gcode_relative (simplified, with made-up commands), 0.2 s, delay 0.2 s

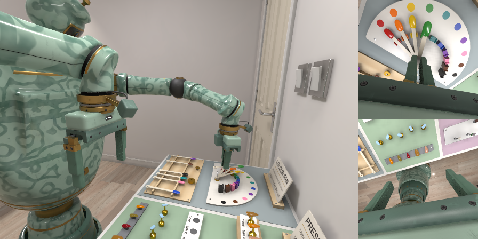R 386 -141 180, 0 0 -100, 0 -100 0, 110. L 610 216 57, -1 -1 -100, 45 -89 0, 7. Base. Camera 653 -420 366, -32 92 -23, 94 34 2

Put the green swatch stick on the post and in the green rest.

T2 G91 G1 X0.4 Y-0.1 Z-0.6 A0.0 B0.0 C0.0 S6.2
